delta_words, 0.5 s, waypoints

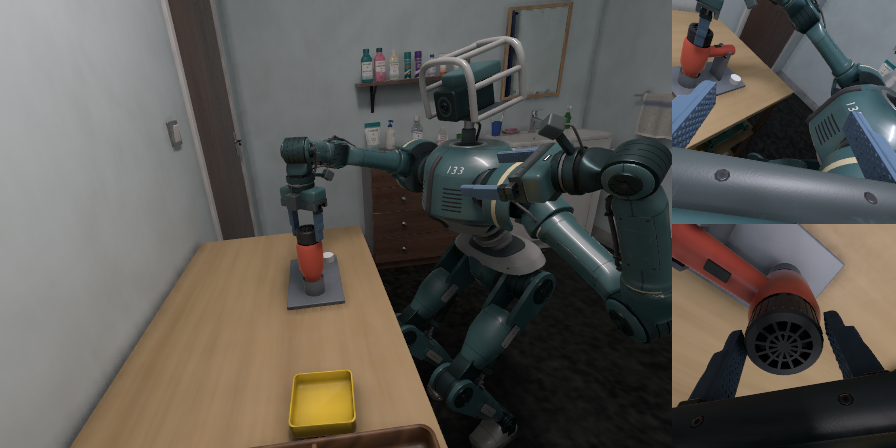R -102 346 795, 0 100 0, 81 0 -58, 66. L 258 174 605, -56 18 81, 75 -30 59, 110. Base. Camera 530, -3 38 92, 100 9 0

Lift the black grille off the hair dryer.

R right 0 cw 17 L right 0
